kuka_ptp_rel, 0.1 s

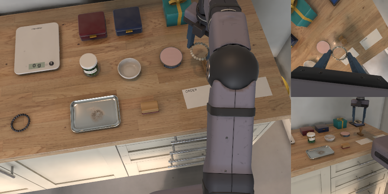R joints 11 48 66 0 66 39, 586 -99 136, 0 0 -100, -77 -64 0, 69. Torso joints 920. Camera 40 133 981, 43 -3 -90, -15 -99 -4

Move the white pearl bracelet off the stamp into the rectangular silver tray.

PTP_REL {A1 -2.27, A2 -1.98, A3 3.38, A4 0.12, A5 -1.33, A6 -0.48}
GRIP(64.6)
